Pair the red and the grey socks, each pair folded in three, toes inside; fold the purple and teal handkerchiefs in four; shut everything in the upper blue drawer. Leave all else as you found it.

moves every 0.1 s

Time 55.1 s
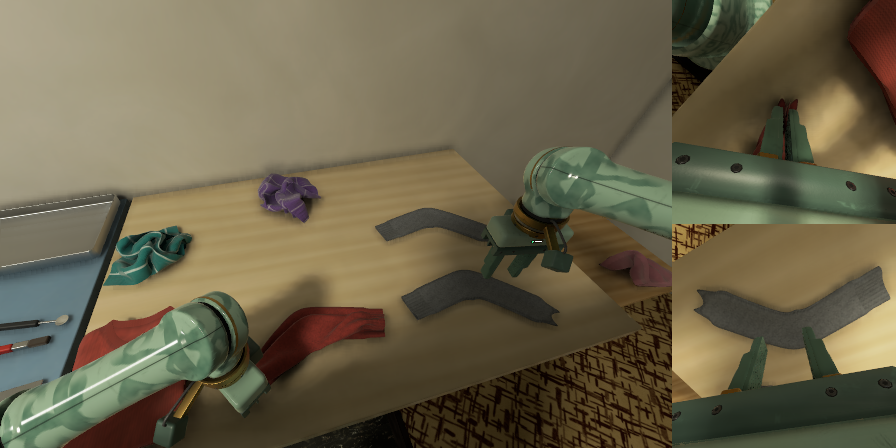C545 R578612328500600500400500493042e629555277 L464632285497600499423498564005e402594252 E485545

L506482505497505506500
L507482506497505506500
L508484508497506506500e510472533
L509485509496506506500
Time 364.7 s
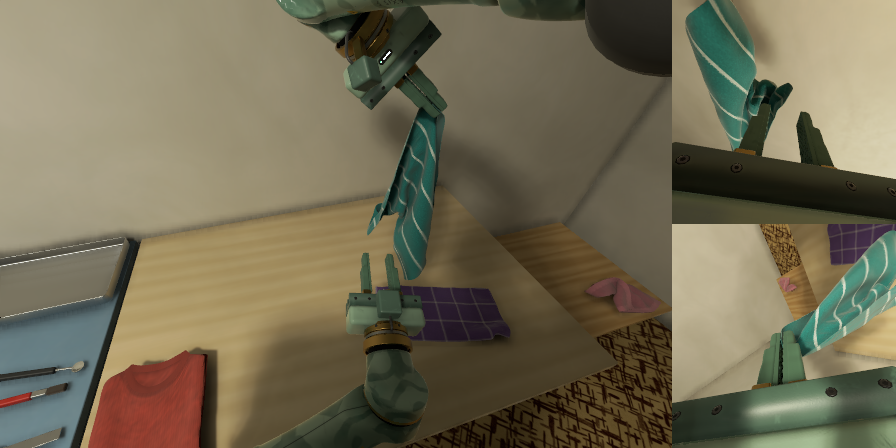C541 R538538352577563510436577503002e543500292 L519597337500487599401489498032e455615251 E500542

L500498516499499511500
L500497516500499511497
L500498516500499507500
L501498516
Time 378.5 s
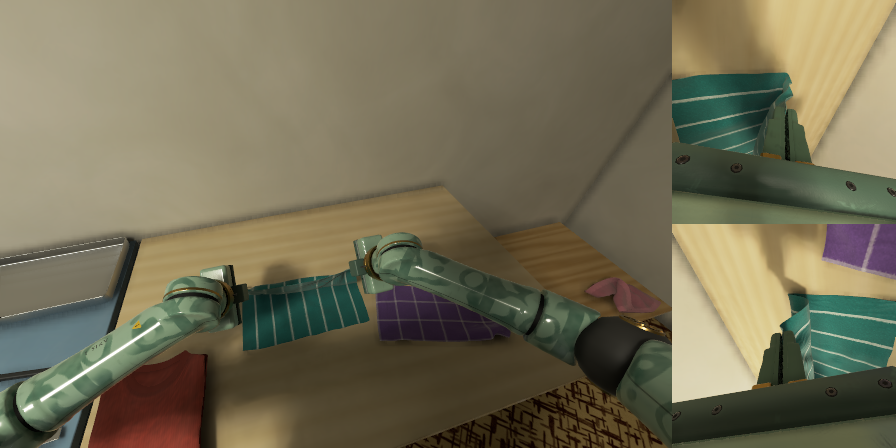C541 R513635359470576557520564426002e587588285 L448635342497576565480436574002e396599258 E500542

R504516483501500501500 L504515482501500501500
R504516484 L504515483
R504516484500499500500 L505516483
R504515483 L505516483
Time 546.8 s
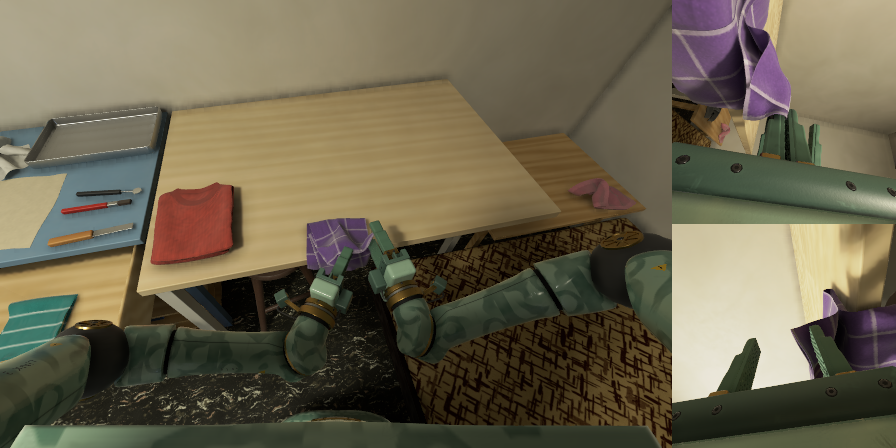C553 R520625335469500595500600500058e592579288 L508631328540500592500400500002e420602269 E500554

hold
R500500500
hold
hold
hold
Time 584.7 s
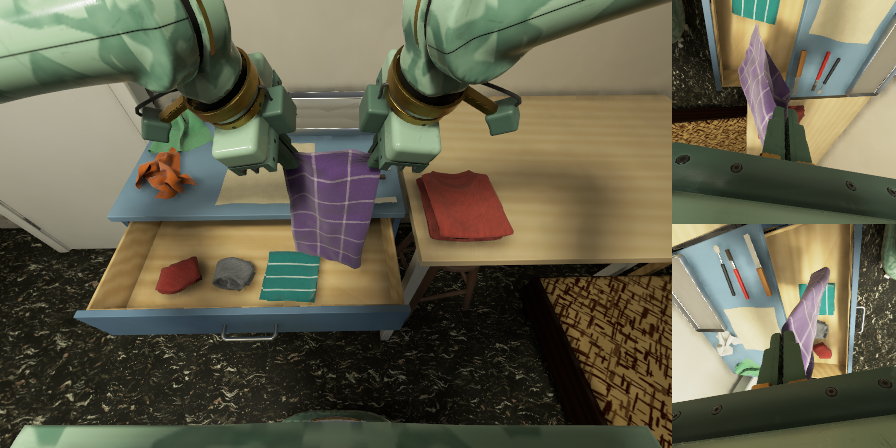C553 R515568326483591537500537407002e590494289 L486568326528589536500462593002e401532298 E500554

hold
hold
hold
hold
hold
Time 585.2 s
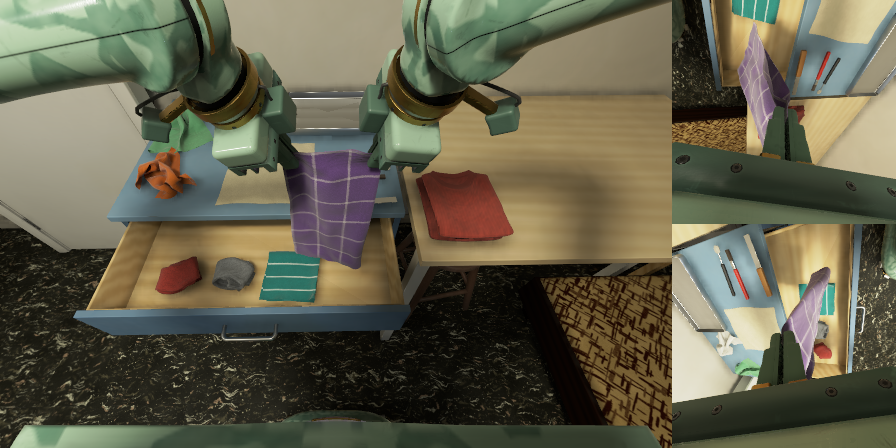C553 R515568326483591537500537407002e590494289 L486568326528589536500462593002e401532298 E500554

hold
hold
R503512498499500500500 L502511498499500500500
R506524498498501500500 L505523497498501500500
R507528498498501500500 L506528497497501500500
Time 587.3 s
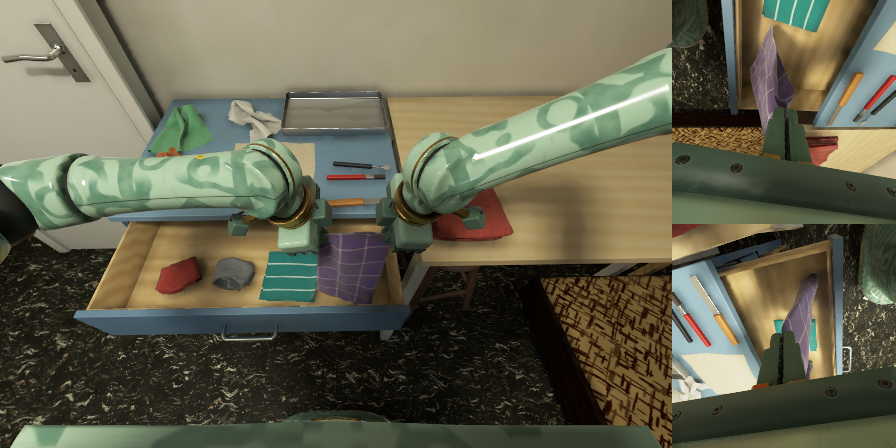C553 R525611322486596524501524403002e593520300 L496611322529593523499476597002e408559299 E500554

hold
hold
hold
L499499500
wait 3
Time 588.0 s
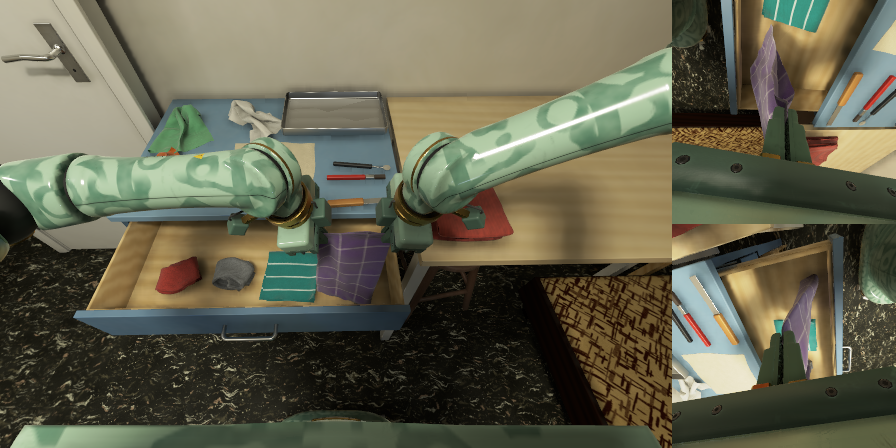C553 R524611322486596524501524403002e593520300 L496611322529593523499476597002e408559298 E500554

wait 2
R503501500 L503501499
R506503499500500501500 L506502499500500501500
R507504499 L507503499
R507504500500500501500 L507504500500499501500
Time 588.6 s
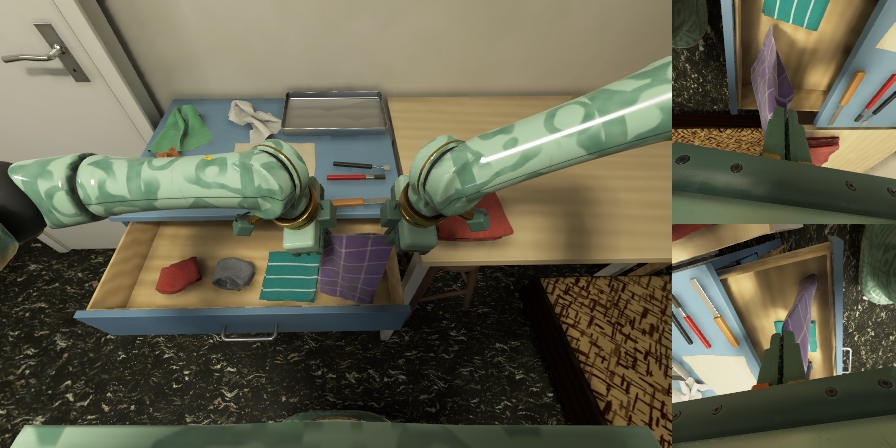C553 R526612322485596524500524403002e595521299 L498612322528593523500476597002e411560299 E500554

R504510504 L504510504
R502516510e503517502 L502516509
R501519517e502523503 L501519517
R500519522 L500519523
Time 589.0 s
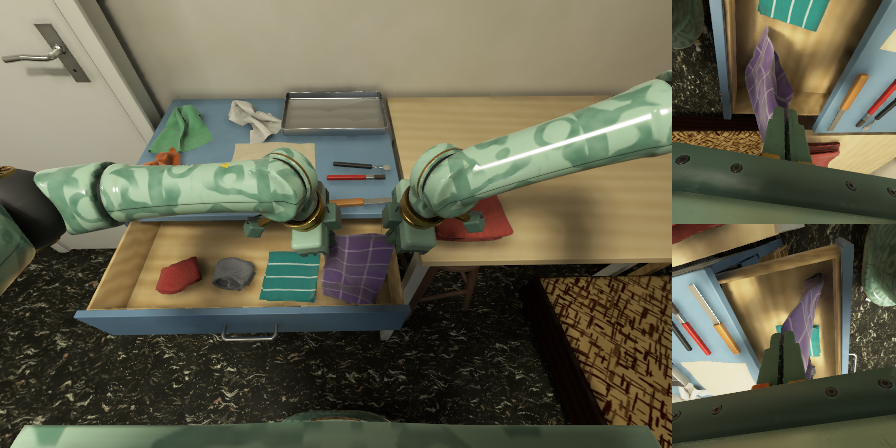C553 R528619327485596524500524403002e596528300 L499619327527593523499476597002e414563299 E500554

R500518524 L500518524
R500517524 L500516524
R500515522502500501500 L500515522503500500500
R500513521504500500500 L499514520505500500500
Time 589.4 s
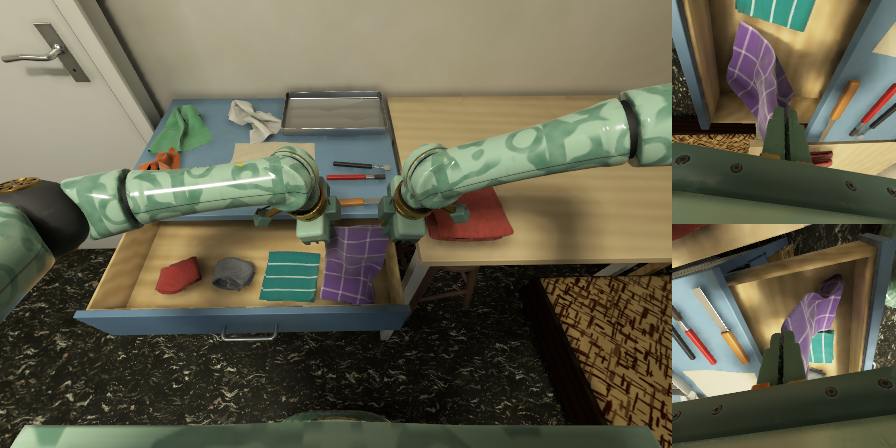C554 R528626337484596524500525403002e593535301 L499626337527593524499475597002e417567299 E500554

R500513520505500500500 L499513520505500500500
R499513519505500500500 L499512520505500500500
R499512519505500500500 L499512520505500500500
R500512520506500500500 L500513519505500499500
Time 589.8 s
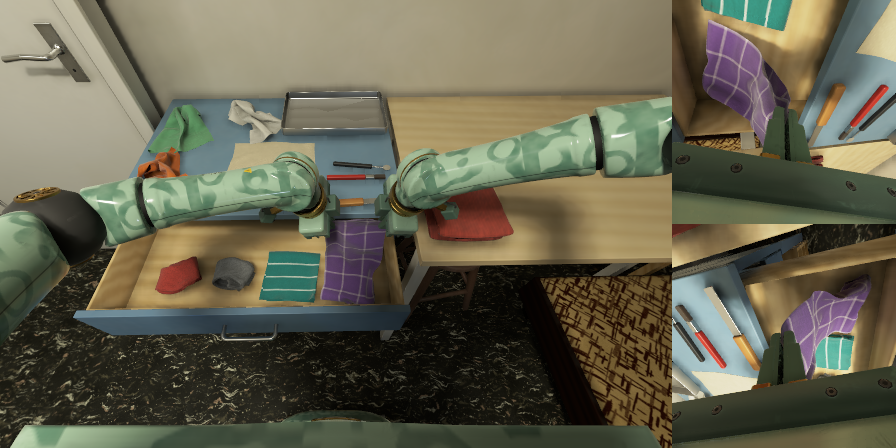C553 R528632346485594531500531405002e590541303 L499632346527591530500469595002e420570298 E500554

R499514519507500500500 L500514518506500499500
R499515518507500500500 L499514518507500499500
R499515518507500499500 L499515518508501499500
R499514517507500499500 L499514517507501499500
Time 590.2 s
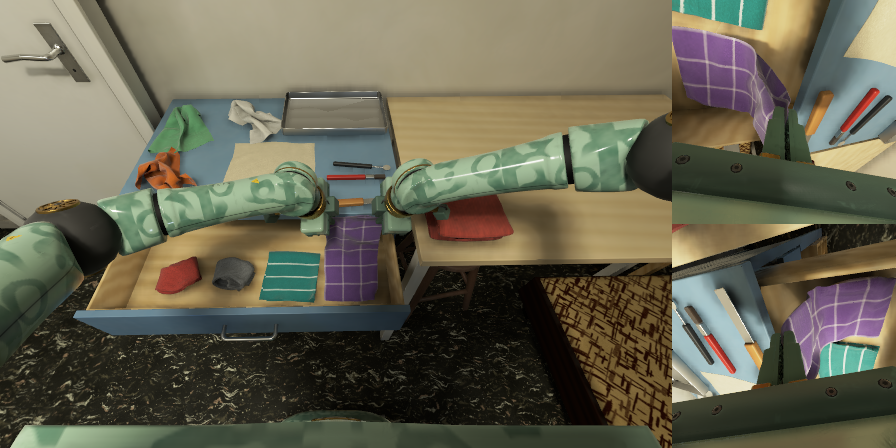C553 R528639354485591539501540408002e587548303 L499639354528588539500460592002e423574297 E500554

R499508510 L499508510505500499500
R500502503502500500500
hold
L500499500
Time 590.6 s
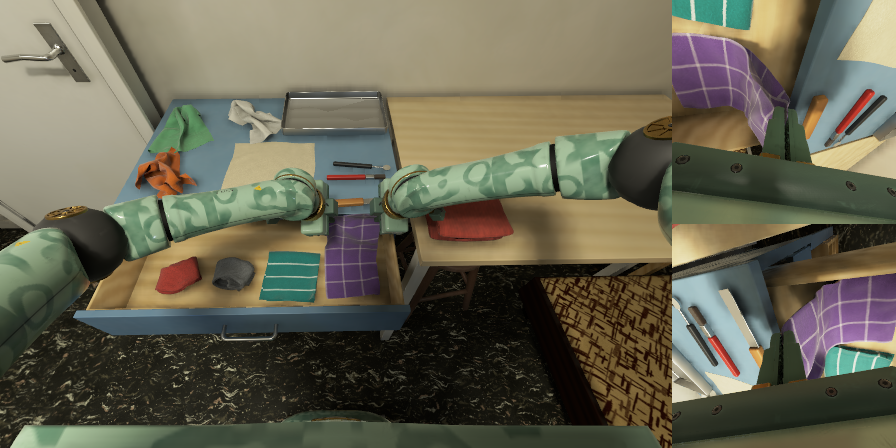C553 R527642357486589543501544410002e586550303 L498641357529586542500456590002e423576296 E500554

hold
hold
hold
hold
hold
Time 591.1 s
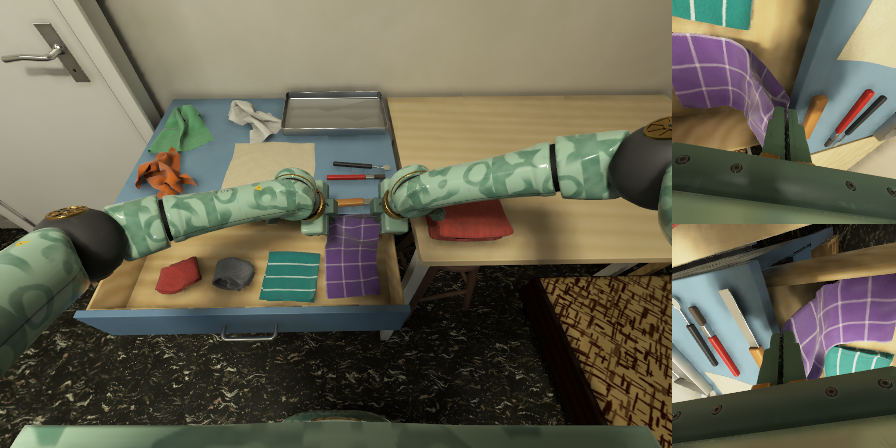C553 R527642357486589543501544410002e586550303 L498642357529586542500456590002e423576296 E500554

R500509500500501499500 L500509499499500499500
R500519499499502498500 L500519499498501497500
R499523499498501497500 L499523499498501497500
R499522499498501497500 L499522499498501497500
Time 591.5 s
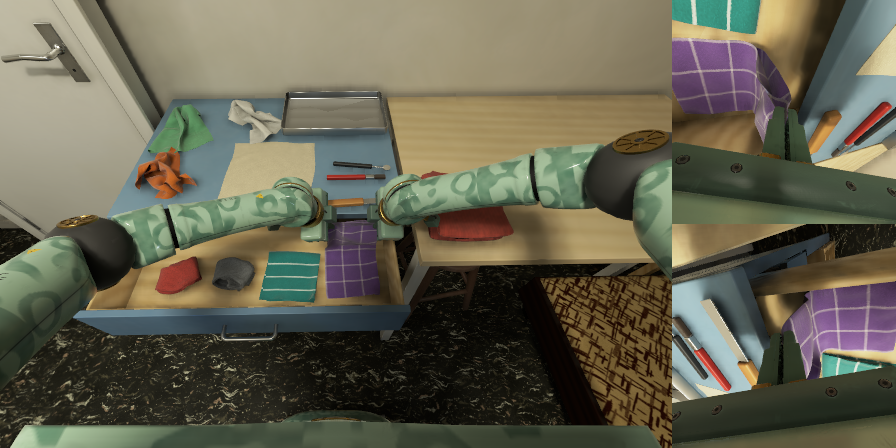C554 R527650357489591541501541409002e582555303 L498650357532586539499459591002e425579295 E500554

R500522498498501497500 L499522498498501497500
R500521497498501497500 L500522497498501497500
R500520492496501496500e490516497 L500520491496501497500
R500518485493501496500e492514497 L500518484493501496500
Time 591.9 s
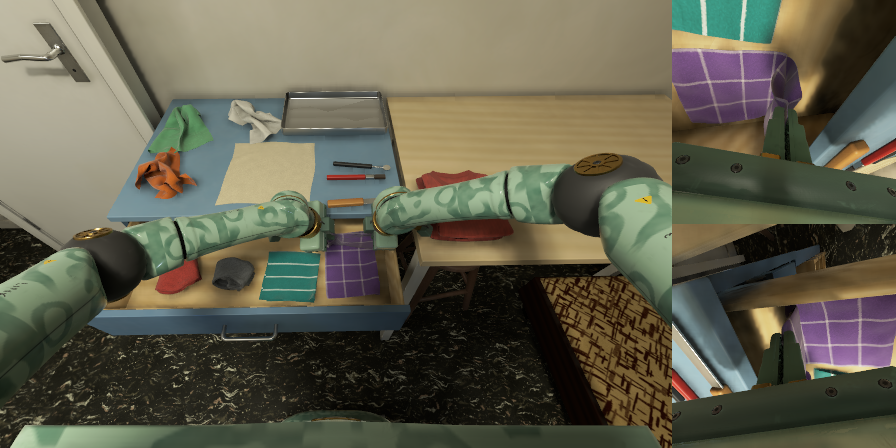C554 R527659354494593536501536407002e577561303 L498659354537587534499464593002e427583293 E500554

R500517482492500496500 L500516482492500495500
R501517482492500495500 L500517481492500495500
R501516482492500495500 L500516481492500496500
R501515482492500496500 L500515480492500497500
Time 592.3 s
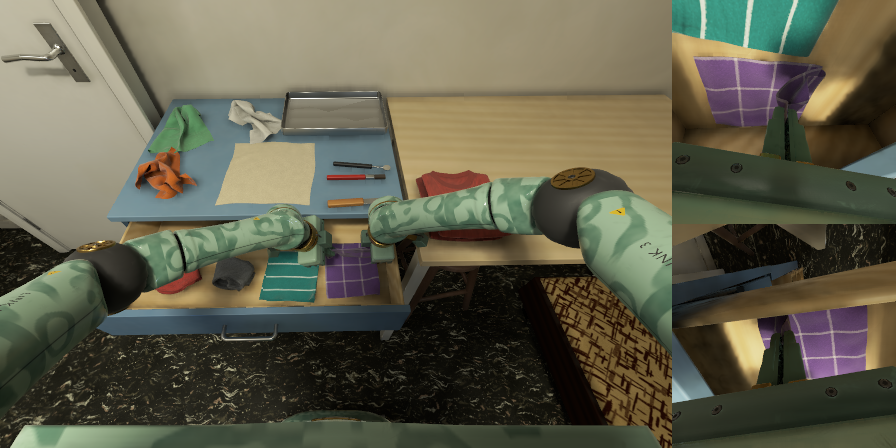C554 R527667347501597524503524403002e573566302 L499667346543587523497476597002e427586290 E500554

R501514482492500497500 L500514480492500497500
R501514482491500497500 L500514481491500497500
R501514482491499496500 L500513481491499496500
R501514482492499496500 L500513481492499497500
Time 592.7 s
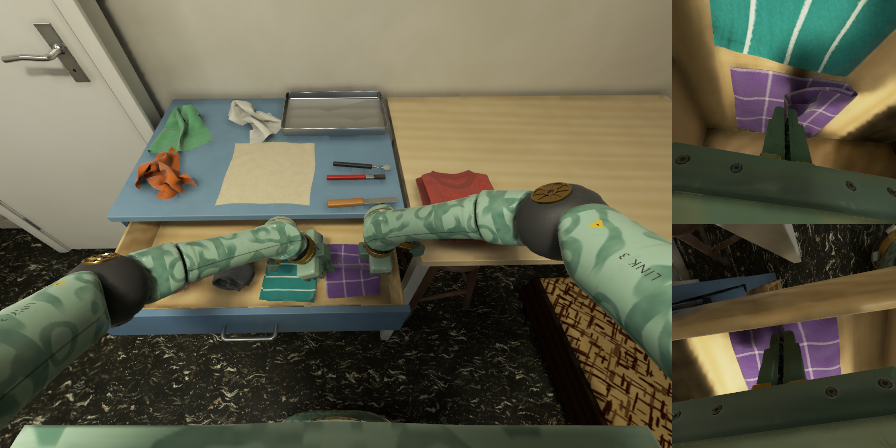C554 R527673339505599511505511401002e569570300 L499673337547587512495489599002e427589287 E500554

R501513484493500497500 L500513483493500498500
R501512484494500498500 L501512485494500498500
R502511485495500498500 L501511485495500498500
R502510486495500498500 L501510485495500499500
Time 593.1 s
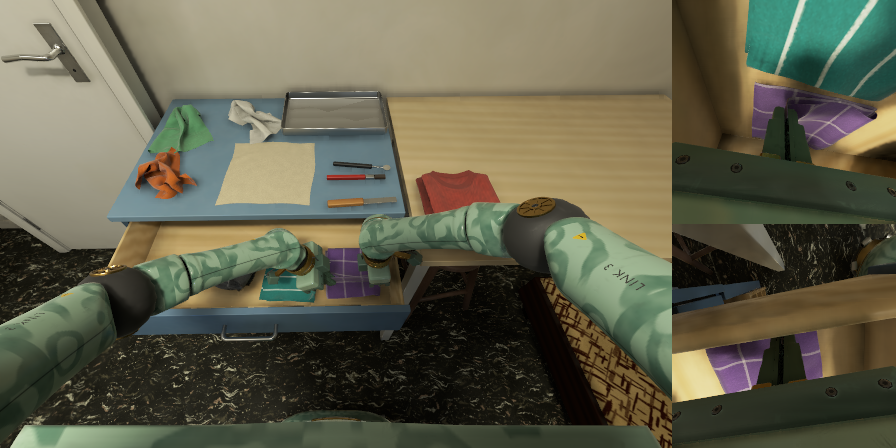C553 R528679332508600503505502400002e566575299 L499679331550587505495498600002e429592285 E500554

R501506491 L500506491
R501502497499500500500 L500501497499500500500
R500500500
hold
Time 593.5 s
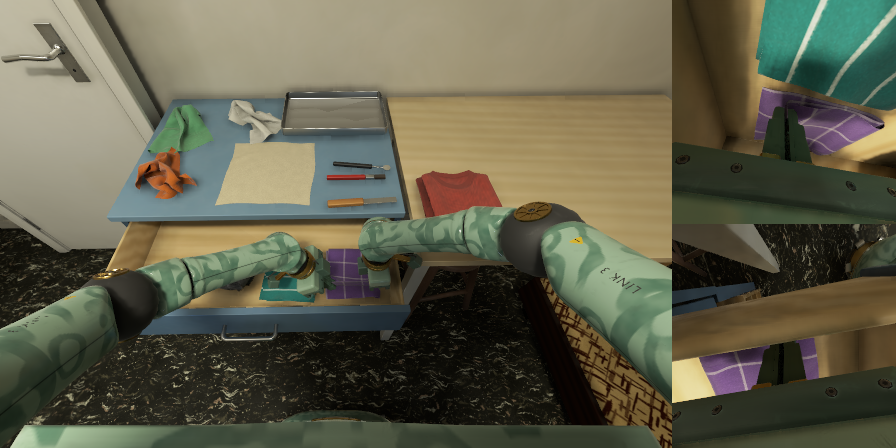C553 R528680331508600501505500400002e566576298 L499680329550587503494500600002e429593284 E500554

R500500499500500500510 L499499500500500500510
R501499499499500500507 L499499499499500500507
R501499499 L500498498
R500498498 L501498498499500499500
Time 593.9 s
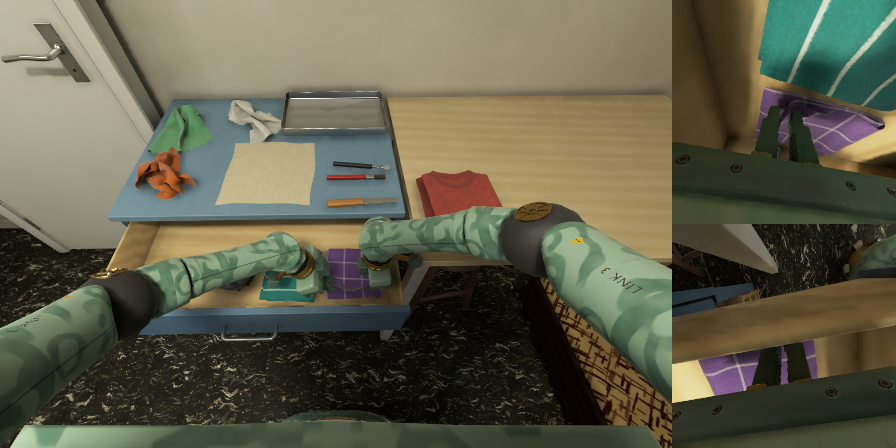C553 R528680330508600500505499400009e566576298 L499679329550587502495501600012e429593284 E500554

R499498497499500500507 L500498498499500499504
R500497496496500499500 L500497497497500500500
R500495495494500499500 L501495495494500500500
R500494495493500500500 L501494494493500500500
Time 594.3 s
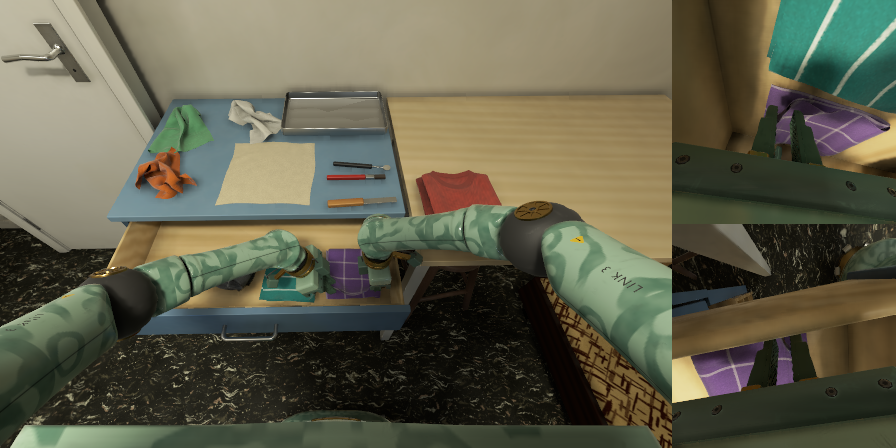C553 R528678329509599493505493400016e565576298 L499678327550586497494507600016e429593284 E500554

R500494494493500500500 L501494494493500499500
R500494493493500500500 L501493493492500499500
R500492493492500499500 L500492493492501500500
R501492493492500499500e495496502 L500492493492501500500
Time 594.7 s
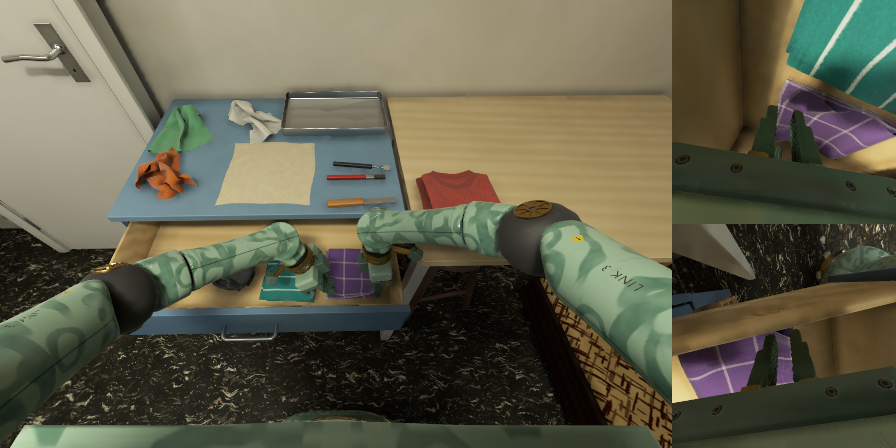C553 R528675326510598482505481402016e565576298 L500675324551585486495519598016e429592286 E500554

R500490493493500500500 L500491493493500500500
R500484496497500500500 L500485495
R500478497502500500500 L500478498502500500500e481489506
R501475498504500500500 L500475498504500500500
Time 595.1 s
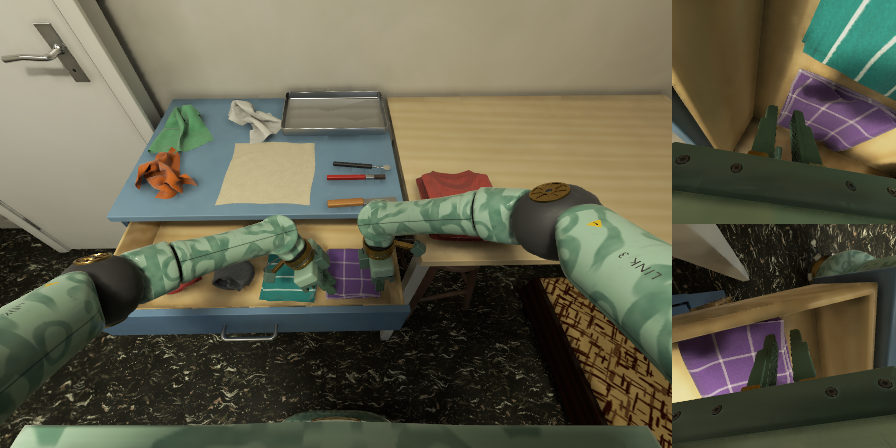C553 R528668324510598480505480402016e568570301 L500668323550585485495520598016e425589287 E500554

R501474498504500500500 L499474498505500500500
R500469499506501501500 L500468499506501501500
R499463499507501502500 L499463499507502502500
R499461499507501503500 L499461499507502502500
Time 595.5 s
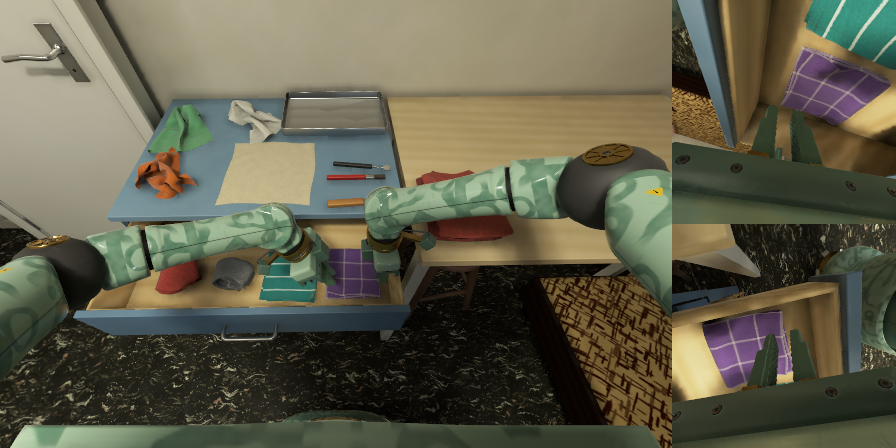C553 R528653324507599490504490401016e577559304 L499653322549587493496510599016e416582290 E500554

R499463499507501503500e517469504 L499463500507501502500
R499477499e508480502 L500478500504501502500
L500493500
hold
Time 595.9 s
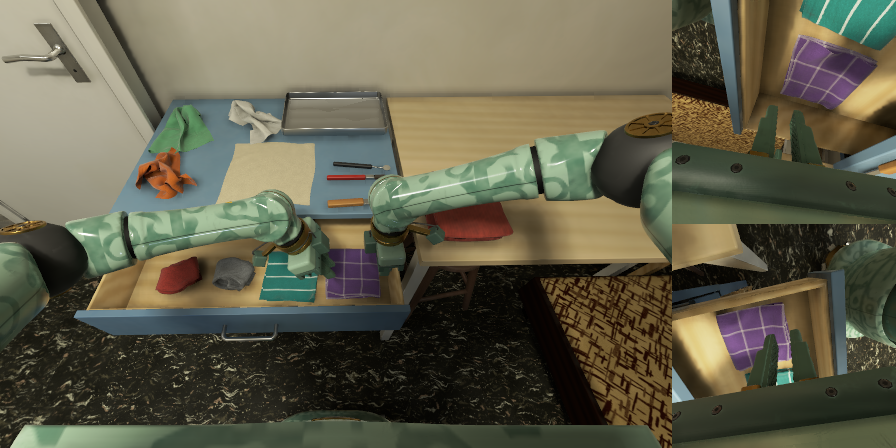C553 R528645324505600495504495400016e581551305 L499645323547588497496505600016e412577292 E500554

hold
hold
hold
R502489496503501501507 L488500488506500503503
R504480493506501502513 L476501477512499506506
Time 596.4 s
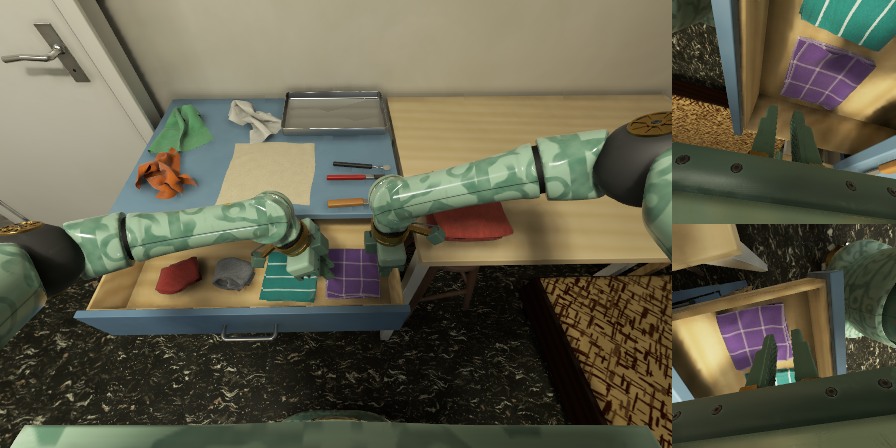C554 R528644323504600497503496400023e583549304 L497645321545589500496502600019e409577290 E500554

R505476491506501503500 L472500473515499507500
R505476491506501503506 L472500473515499508503
R505477493506501503500 L472500474515499508500
R505477493506501503506 L472499474515499508504
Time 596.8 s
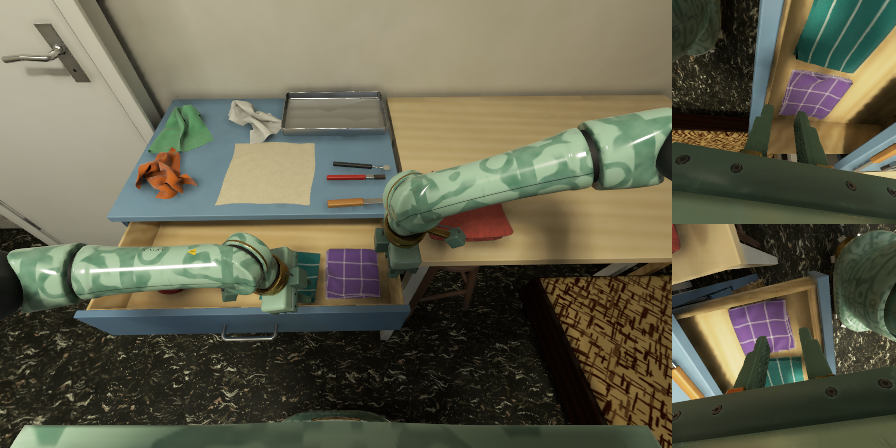C554 R530633320500600507502507400035e591541302 L484645310535591522496478598025e397577282 E500554

R505477492506501503500 L471499473514499508500
R505478491505501503500 L472500474514499508503
R506486492504501502500 L472500474515499508500
R508494493503500501504 L473501475515499507500
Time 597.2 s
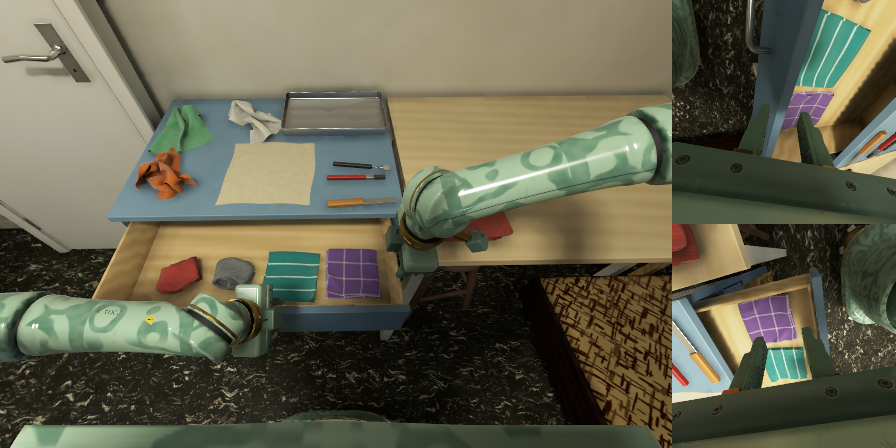C553 R533625316496599515500515401041e598536299 L472645298524587542498457590032e388581270 E500554

R508497493503499501500 L478509483515498506500
R508497493503499501500 L483518491514496505500
R509497493503500501500 L485522494514496505500e503515484
R509497493503500501504 L486522494514496505500
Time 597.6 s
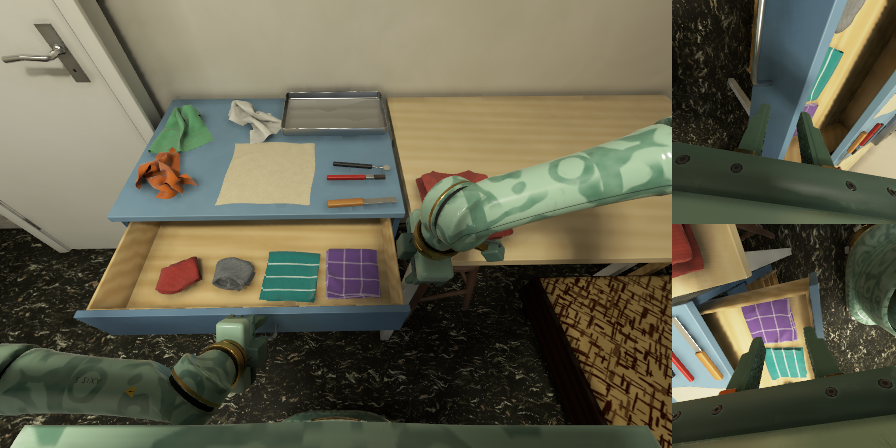C553 R536623314494598519500519402045e604536296 L464650293516579559498441580032e387586260 E500554

R508498492503500502500 L486522493514496504500
R508498492503500502503 L485522493513496504500
R508497492502499501500 L485521493513496505500
R508497493502499501500 L486521493514496504500
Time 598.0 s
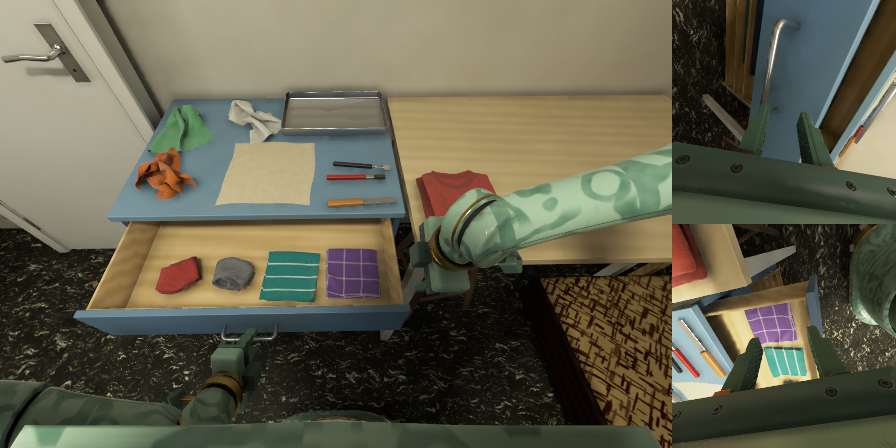C553 R540622310491597524500524403052e609536292 L457661290506564576498424565032e390592252 E500554

R508497493503500501500 L486521493514496504500
R508497492503500502504 L487519494513497504500
R508497492503500502500 L492514501508498503500
R509498493503500501500 L497509509e507503506
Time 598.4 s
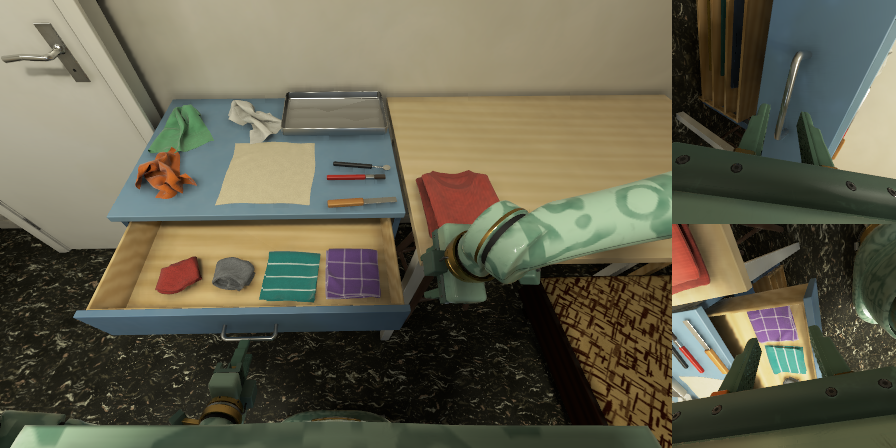C553 R543620307489595528500528404056e615537288 L452669289499550587500413550032e394598246 E500554

R509498493503499501500 L500507513
R508497493503499501504 L500508513
R508497492503500501500 L499508512
R507497493503500501500 L499506512
